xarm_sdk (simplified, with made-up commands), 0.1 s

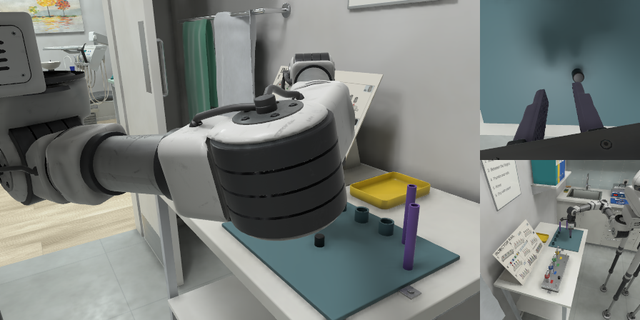R 625 -119 77, 0 0 -100, 12 -99 0, 31. Base. Camera 155 -544 370, 57 76 -32, 79 -61 -5
arm.set_servo_cartesian([624.9, -119.0, 76.7, -179.9, 0.0, 6.6])
arm.set_gripper_position(236)
base.move(0.0, 0.0, 0.0)

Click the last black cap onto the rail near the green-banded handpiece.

arm.set_servo_cartesian([622.4, -143.8, 56.7, -180.1, 0.1, 6.6])
base.move(-0.1, -0.1, 0.0)
